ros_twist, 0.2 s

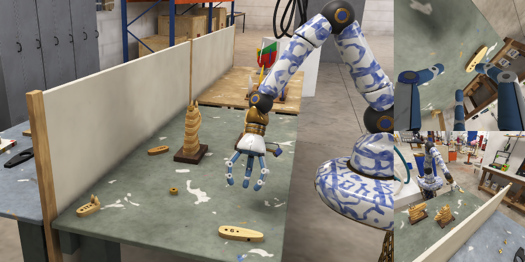R 437 205 102, 6 49 -87, -3 87 49, 68, tips 0 -42 146, 37 21 147, -36 21 147. Base. Camera 310 1185 627, 26 -90 -35, -96 -28 3

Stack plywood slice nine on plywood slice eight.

twist: {linear: {x: -0.028, y: 0.217, z: -0.054}, angular: {x: 0.01, y: 0.24, z: 0.17}}
gripper: {position: 0.068}
thumb: {thumb_x: 0.000, thumb_y: 0.000, thumb_z: 0.000}
index: {index_x: 0.000, index_y: 0.000, index_z: 0.000}
middle: {middle_x: 0.000, middle_y: 0.000, middle_z: 0.000}
cmd_vel: {linear: {x: 0.000, y: 0.000}, angular: {z: 0.00}}
